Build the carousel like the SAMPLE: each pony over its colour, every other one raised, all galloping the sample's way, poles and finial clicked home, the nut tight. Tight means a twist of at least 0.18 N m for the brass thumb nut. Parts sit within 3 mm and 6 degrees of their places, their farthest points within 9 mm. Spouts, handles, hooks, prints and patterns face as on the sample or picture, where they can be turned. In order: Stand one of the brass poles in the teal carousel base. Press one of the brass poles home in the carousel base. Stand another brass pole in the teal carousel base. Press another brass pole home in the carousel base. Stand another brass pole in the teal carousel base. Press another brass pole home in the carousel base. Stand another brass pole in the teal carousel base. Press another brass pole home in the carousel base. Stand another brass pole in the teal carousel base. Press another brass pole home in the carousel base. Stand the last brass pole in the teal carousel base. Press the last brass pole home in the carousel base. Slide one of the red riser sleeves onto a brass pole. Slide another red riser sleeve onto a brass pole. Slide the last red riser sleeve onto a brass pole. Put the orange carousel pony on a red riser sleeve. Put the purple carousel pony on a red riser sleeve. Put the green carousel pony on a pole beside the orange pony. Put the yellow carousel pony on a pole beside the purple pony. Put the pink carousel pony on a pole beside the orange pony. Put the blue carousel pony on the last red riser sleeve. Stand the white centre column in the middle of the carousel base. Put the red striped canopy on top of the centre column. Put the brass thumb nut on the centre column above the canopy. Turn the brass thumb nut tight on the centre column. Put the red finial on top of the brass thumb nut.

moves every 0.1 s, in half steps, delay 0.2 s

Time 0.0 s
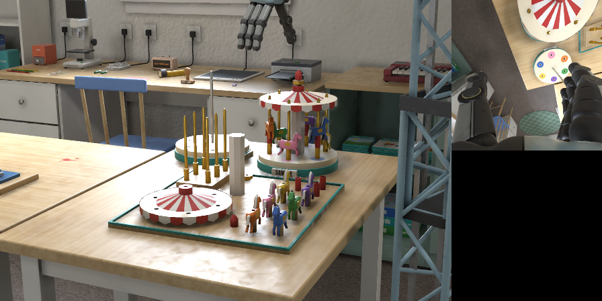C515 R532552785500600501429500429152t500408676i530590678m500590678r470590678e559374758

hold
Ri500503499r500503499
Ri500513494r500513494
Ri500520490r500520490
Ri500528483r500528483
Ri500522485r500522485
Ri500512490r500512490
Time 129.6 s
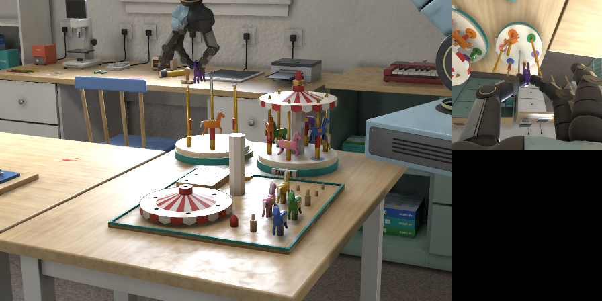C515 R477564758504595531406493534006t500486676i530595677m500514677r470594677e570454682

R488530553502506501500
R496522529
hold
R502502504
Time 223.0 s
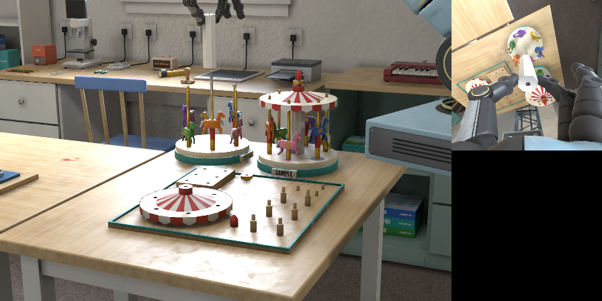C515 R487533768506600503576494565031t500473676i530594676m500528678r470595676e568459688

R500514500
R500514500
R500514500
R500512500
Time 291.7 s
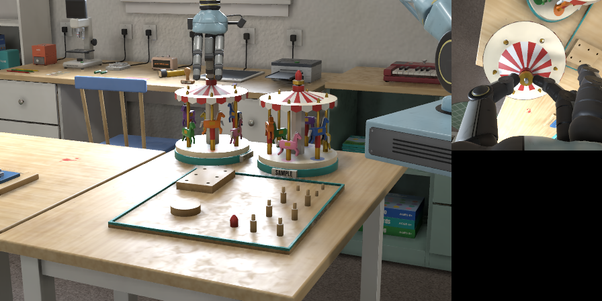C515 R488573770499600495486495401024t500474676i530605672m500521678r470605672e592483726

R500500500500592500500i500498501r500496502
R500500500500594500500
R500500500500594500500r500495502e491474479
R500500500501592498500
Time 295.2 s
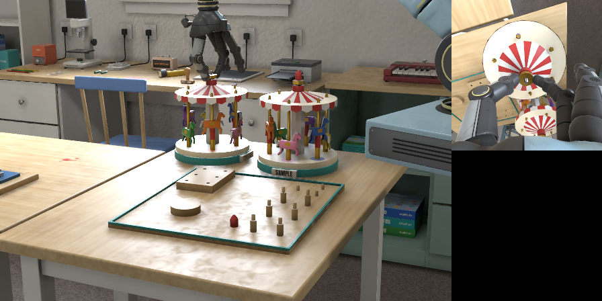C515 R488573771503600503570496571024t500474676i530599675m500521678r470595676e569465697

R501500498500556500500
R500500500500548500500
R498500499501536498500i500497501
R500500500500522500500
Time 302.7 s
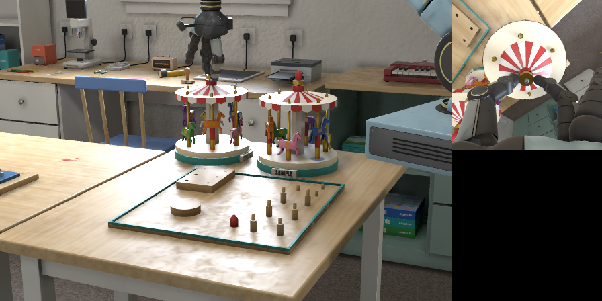C515 R488573771498600504463495593028t500473676i530625657m500524678r470624657e579465705

Rt500507497i500496503m500490496r500495504
Rt500512496i500493506m500484494r500493506
Rt500512496i500493506m500483493r500492506
Ri500492506r500492506
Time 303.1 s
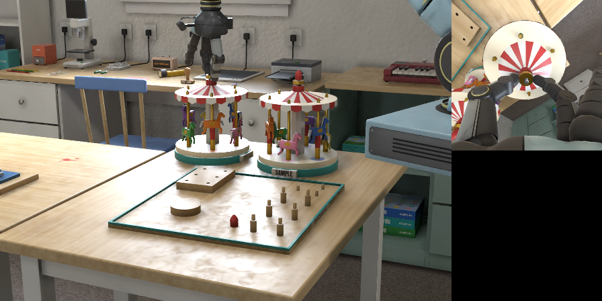C515 R488573771498600504463495593026t500473676i530622659m500522678r470622659e579465705

Rt500512497i500492506r500492506
Ri500492506r500492505
Ri500492505r500492505
Ri500492505r500492505
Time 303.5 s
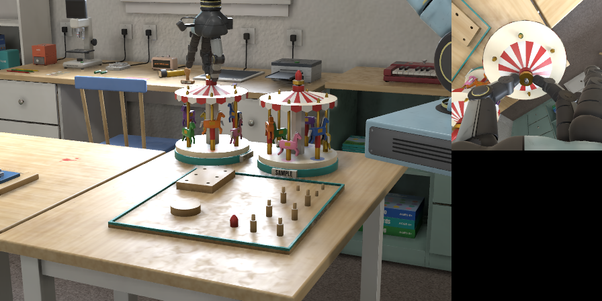C515 R488573771498600504463495593024t500474676i530613666m500522678r470613666e579465705

Ri500492505r500492505
Ri500492504r500492505
Rr500492504
hold
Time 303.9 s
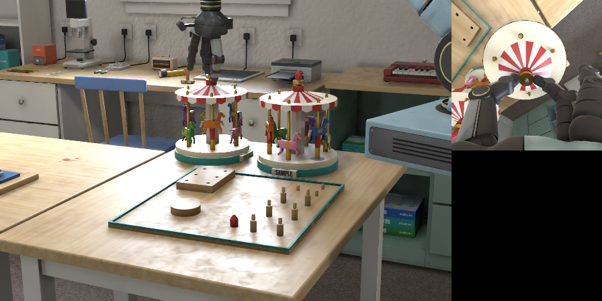C515 R488573771498600504463495593024t500474676i530604672m500522678r470603672e579465705

Ri500495502r500496502
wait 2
R500498500500508500500
R500498500500518500500
R500498500500534500500
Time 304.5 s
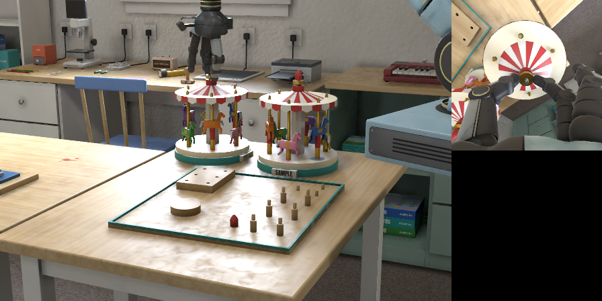C515 R488573771498600504463495593024t500474676i530595676m500522678r470596676e579465705

R500498500500548500500
R500498500500556500500
R500498500500558500500
R500498500501554498500
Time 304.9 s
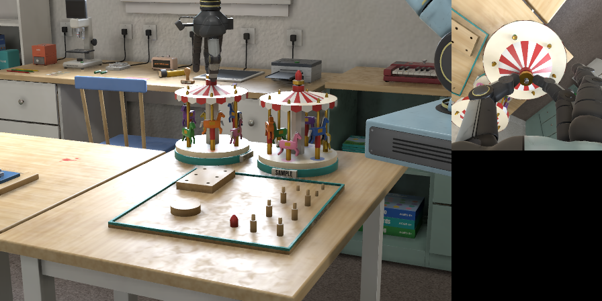C515 R488573771499600504484496599024t500474676i530595676m500522678r470595676e577465703

R500498500501546498500
R500500500500532500500
R502500501500520500500
hold
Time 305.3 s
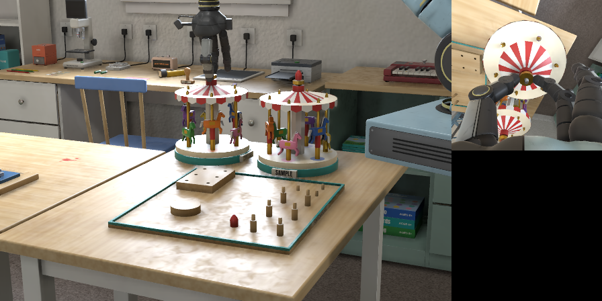C515 R488573771501600504521495598025t500474676i530595676m500522678r470595676e573465700

hold
hold
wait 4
R506498499500496500500t500509497m500488496r500499500
R506496499500490500500t500502499m500496499r500499500e511498505
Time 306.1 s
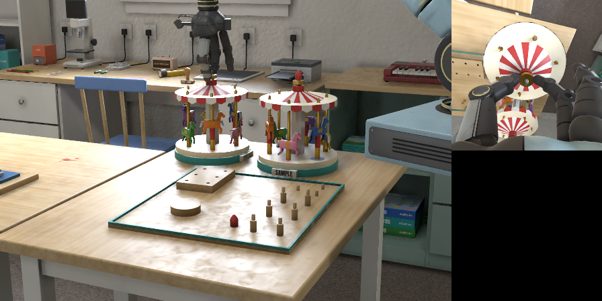C515 R488573771501600504529496596026t500474676i530595676m500523678r470595676e572465699

Rt500499500m500501500r500501500
R504498501r500501500
Rt500499500
Rm500501500
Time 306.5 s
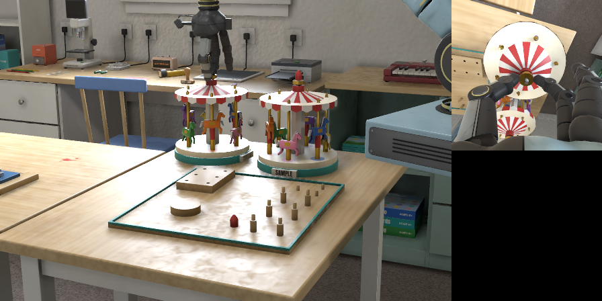C515 R488572771501600504525496597029t500472676i530595676m500524678r470596676e573465700

Rt500497500m500503500
Rt500496500m500504500
R500502500
Rt500498500i500510495r500509495
Rt500500499i500519489r500516491
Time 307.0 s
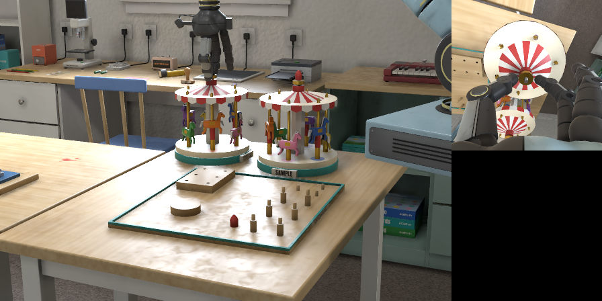C515 R488572771501600504525496597034t500470676i530595676m500527678r470596676e573465700

Ri500520488r500521487
Ri500518488r500516489
Ri500511492r500513490
R501492498i500508494r500509493
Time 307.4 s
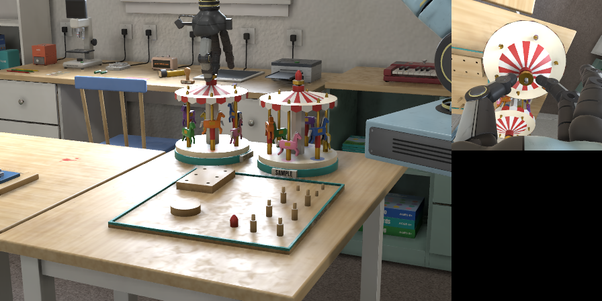C515 R488572771501600504525496597037t500468676i530611667m500529678r470610668e573465700

R501476498i500505496r500506495
R500460493t500503500m500496500r500503497
R500452483t500504500i500501499
R505460456500498500500m500496500
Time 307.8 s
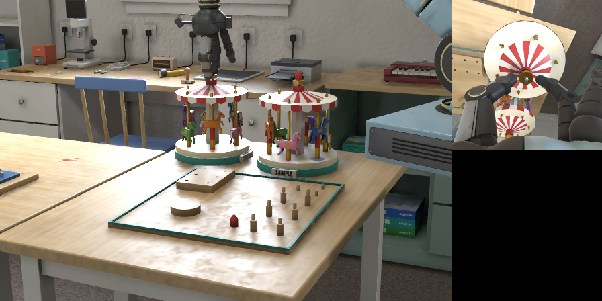C515 R488570771501600504525496597037t500468676i530624658m500529678r470623658e574464700

R509476420t500501500
R512496388501498498500t500504499i500499500m500492498r500498502
R512512375501498498500t500502500i500502498m500499500r500501500
R514524372t500503499i500502498m500495498r500499501e522450442
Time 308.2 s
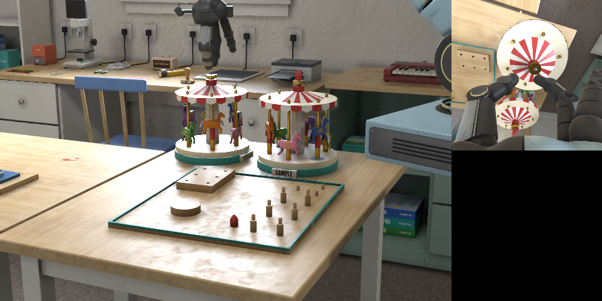C515 R489563762501600505524495597030t500472675i530623659m500525678r470624657e577457693

R516530373500498500500t500500501i500503497m500503501r500500499
R514534372t500500501i500505496r500501499
R513538373498498499500r500503497
R513542376498498499500r500503497
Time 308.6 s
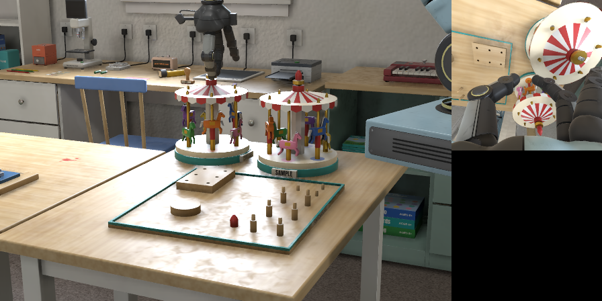C515 R492567736501600506523494597023t500474675i530621661m500520677r470622660e581446680

R515542377r500504496
R513542376500498500500
R513546376500496500500r500505496
R512548378
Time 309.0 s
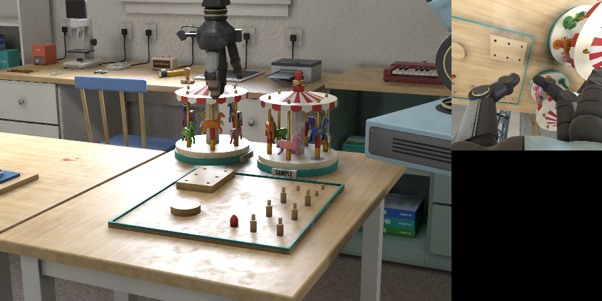C515 R495576711501600506522494597027t500474676i530623658m500523678r470621661e582441670

R512548378e488496466
R512550378500498500500r500501499e483498465
R514550379e477502464
R514552379
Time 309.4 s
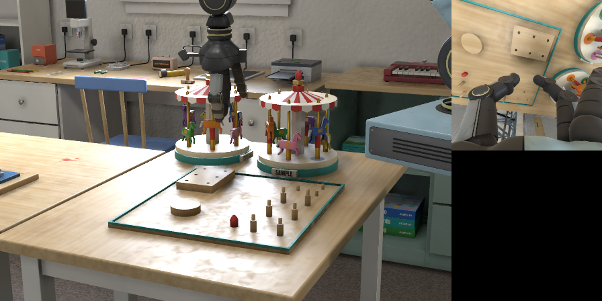C515 R498585685501600506520494598027t500474676i530623658m500523678r470625657e580438661

R513552381498498499500
R514554382
R513556381500498500500
R513558383
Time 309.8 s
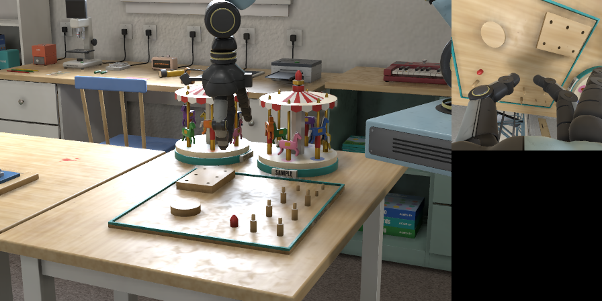C515 R500596661501600507519493598027t500474676i530623658m500523678r470625657e574439652

R513558383
R512558392
R511552407500498500500e457526451
R509542430
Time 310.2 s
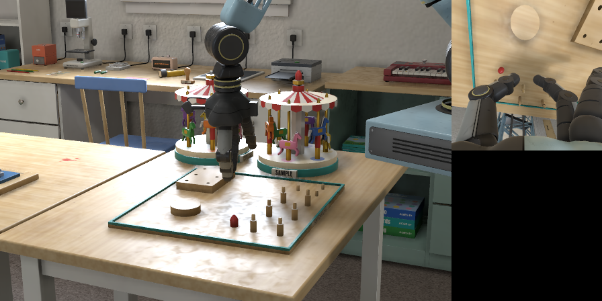C515 R503608637501600507518493598027t500474676i530623658m500523678r470625657e565442641

R506528455
R503516475
R500506490
hold
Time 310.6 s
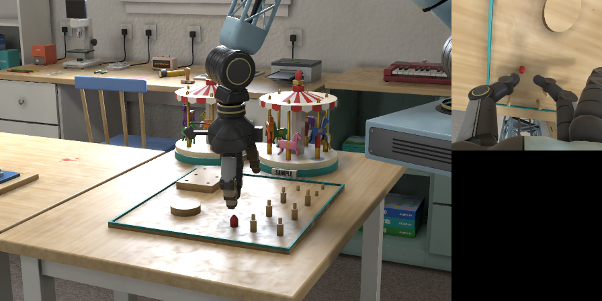C515 R505617621501600507518493598027t500474676i530623658m500523678r470625657e558447632

hold
hold
hold
hold
